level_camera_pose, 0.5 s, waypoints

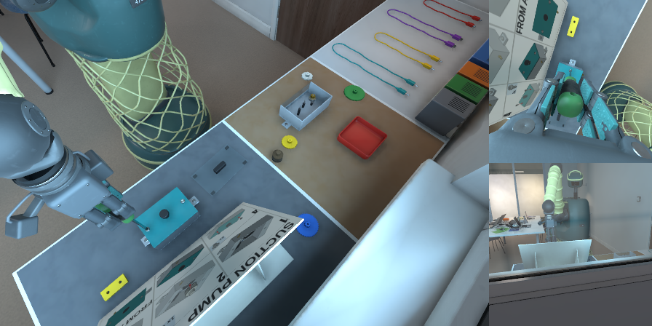R -241 423 130, 1 100 -2, -72 2 70, 31. Camera 645, -1 89 46, 100 1 0
R440606282501600498428502570031

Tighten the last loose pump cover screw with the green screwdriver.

R440607283499600499527501596021
